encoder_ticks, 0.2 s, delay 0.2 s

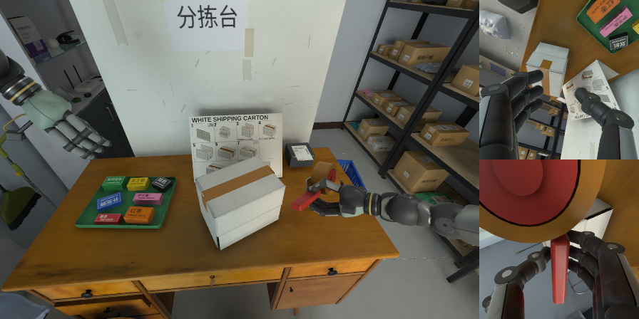R joints 51 93 -87 116 5 18 -101, 518 -328 204, 66 64 -39, -42 -11 -90, 16, tips 0 -17 144, 23 18 147, 0 16 146, -23 14 146. L joints 126 38 -123 69 -73 56 -34, 620 250 413, -1 -51 -86, 93 31 -19, 44, tips 0 32 145, 23 -30 146, 0 -30 146, -23 -30 146. Torso joints 768. Base. Head -11 40. Camera 138 -17 719, 75 -15 -65, -19 -98 0
2630,3111,1057,3366,2100,2248,904,16,0,-17,144,23,18,147,0,16,146,-23,14,146,3484,2483,644,2835,1214,2686,1666,44,0,32,145,23,-30,146,0,-30,146,-23,-30,146,768,0,0,2048,1923,2506

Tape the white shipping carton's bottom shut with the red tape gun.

2586,3062,1059,3110,1970,2484,711,1,0,8,132,23,-4,137,0,-3,138,-23,0,141,3484,2484,645,2836,1214,2685,1667,44,0,32,146,23,-30,146,0,-30,146,-23,-30,146,769,0,0,2048,1923,2506
